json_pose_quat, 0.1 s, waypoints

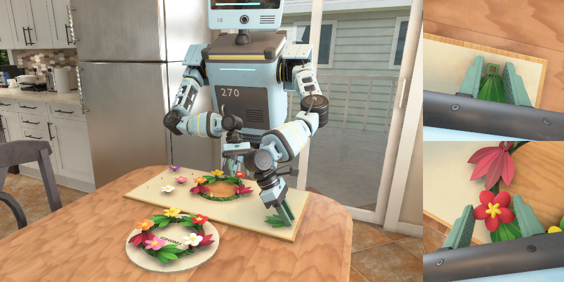R 406 118 796, 38 32 -87, 63 -78 -1, 52. L 595 358 761, -1 52 -85, 100 0 -1, 28. Base. Camera 1418 502 1264, -85 -43 -29, -45 90 -1
{"right": {"position": [0.406, 0.118, 0.796], "rotation": [0.091, -0.912, -0.320, -0.239], "gripper": 0.052}, "left": {"position": [0.595, 0.358, 0.761], "rotation": [0.195, -0.681, -0.680, -0.188], "gripper": 0.028}, "base": [0.000, 0.000, 0.000]}

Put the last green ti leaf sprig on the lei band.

{"right": {"position": [0.405, 0.118, 0.794], "gripper": 0.042}, "left": {"position": [0.595, 0.358, 0.760], "rotation": [0.194, -0.683, -0.678, -0.190], "gripper": 0.012}, "base": [0.000, 0.000, 0.001]}
